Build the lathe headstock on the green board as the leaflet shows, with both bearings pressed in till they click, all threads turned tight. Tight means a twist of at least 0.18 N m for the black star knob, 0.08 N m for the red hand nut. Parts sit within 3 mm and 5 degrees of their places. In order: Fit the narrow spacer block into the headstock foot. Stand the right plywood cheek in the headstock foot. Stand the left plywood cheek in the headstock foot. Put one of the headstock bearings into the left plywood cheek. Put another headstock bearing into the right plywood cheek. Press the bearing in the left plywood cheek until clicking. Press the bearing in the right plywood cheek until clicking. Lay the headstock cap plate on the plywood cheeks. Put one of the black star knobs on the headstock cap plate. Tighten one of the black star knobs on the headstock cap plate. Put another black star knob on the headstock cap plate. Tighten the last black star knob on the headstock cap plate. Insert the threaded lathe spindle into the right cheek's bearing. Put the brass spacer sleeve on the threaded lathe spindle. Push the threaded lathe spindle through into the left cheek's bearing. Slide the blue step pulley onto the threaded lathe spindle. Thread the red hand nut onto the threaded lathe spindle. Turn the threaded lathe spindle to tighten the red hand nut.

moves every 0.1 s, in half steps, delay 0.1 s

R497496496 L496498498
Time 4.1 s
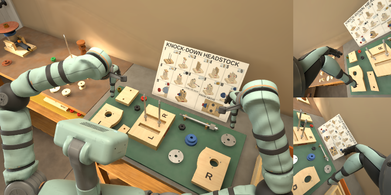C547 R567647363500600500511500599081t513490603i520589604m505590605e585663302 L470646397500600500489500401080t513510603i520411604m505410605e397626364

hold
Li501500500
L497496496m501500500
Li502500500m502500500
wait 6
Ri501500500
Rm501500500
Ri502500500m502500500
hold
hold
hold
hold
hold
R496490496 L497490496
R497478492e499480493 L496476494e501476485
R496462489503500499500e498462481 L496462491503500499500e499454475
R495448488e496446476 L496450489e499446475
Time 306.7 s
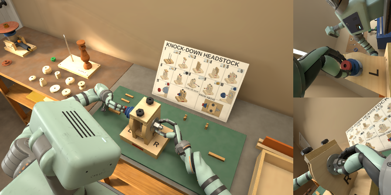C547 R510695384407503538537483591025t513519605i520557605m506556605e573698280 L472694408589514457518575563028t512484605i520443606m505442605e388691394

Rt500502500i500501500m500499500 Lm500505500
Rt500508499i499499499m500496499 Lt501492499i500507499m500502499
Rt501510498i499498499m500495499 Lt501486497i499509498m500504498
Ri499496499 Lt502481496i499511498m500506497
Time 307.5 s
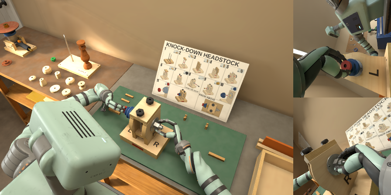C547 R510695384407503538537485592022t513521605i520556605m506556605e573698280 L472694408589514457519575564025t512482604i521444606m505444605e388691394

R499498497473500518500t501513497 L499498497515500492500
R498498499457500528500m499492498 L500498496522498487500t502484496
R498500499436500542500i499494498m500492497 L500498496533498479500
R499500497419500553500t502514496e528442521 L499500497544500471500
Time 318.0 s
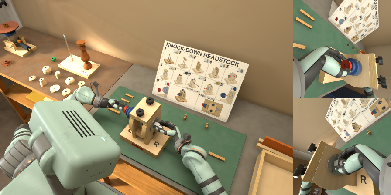C547 R510694384408492539533540585020t511523604i520555605m505557605e568705279 L473695408575487435446432451025t515480604i520442605m504443605e369700379

Rt501504499i500498500m500497499 L502496496t499497500i500503500m500502500
Rt500499500i500501500m500501500 Lt500501500i500499500m500499500
Rt500499500i500501500m500501500 Lt500501500i500498500
R499500497t500498500i500502500m500502500 Lt500502500i500498500m500498500
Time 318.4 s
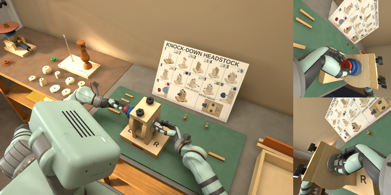C547 R510695384408492539533540585023t511522604i521556605m506559605e568705279 L473695408575487435446432451027t515481604i520441606m504442605e369700379

Rt500498500i499502500m500502500 Lt500502500i500498500m500497500
Rt500493500i499505500m500505500 Lt500506500i500494500m500493500
Rt501489500i499511500m500508500 Lt499511500i499489499m501487500
Rt501491500i499509500 Lt498509500
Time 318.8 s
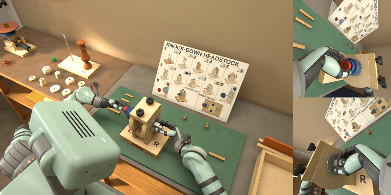C547 R510695384408493539533540585031t511518604i521560605m506562605e568705279 L473695408575487435446432451035t515485604i520436606m504437605e369700379

Rt501495500i500505500 Li500495500m501494500
Ri500501500
Lt499501500
R502498496 L498496499
R512498490 L488496505
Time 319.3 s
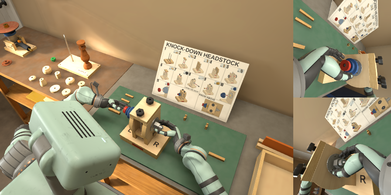C547 R510695384408493539533540585044t512511604i520567605m506568605e568705279 L473695408575487435446432451051t513492604i520429606m505429605e370700379

R522496482 L475496514
R537496471 L461496523
R547496465e523470458 L452496529
R550496463 L449498530
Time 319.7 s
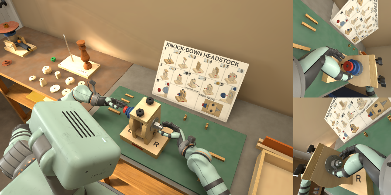C547 R515695381408493539533540585045t512511604i520567605m506568605e572701275 L468695412575487436446432451051t513493604i520429606m505429605e367698378

R549498464 L449498530
R541498471 L458498526
R529496479 L470496519
R514498489 L485496508
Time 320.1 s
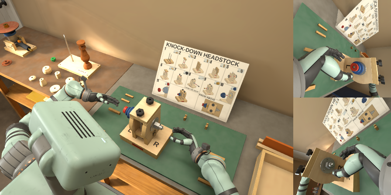C547 R526695374408493539533540585045t512511604i520567605m506568605e574696265 L457695418575487436446432451051t513493604i520429606m505429605e363695378

R503498495
hold
hold
hold
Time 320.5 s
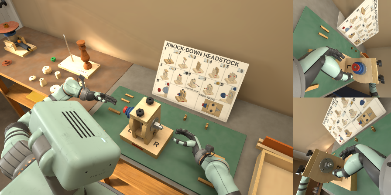C547 R528695372408493539533540585045t512511604i520567605m506568605e574696263 L455695420575487435446432451051t513493604i520429606m505429605e363695378

hold
hold
hold
hold
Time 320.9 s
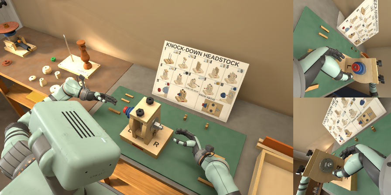C547 R528695372408493539533540585045t512511604i520567605m506568605e574696263 L455695420575487435446432451051t513493604i520429606m505429605e363695378

hold
hold
hold
hold
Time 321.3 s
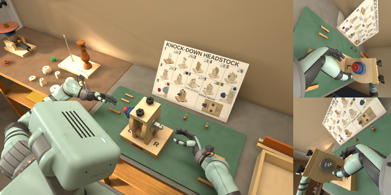C547 R528695372408493539533540585045t512511604i520567605m506568605e574696263 L455695420575487436446432451051t513493604i520429606m505429605e363695378

done
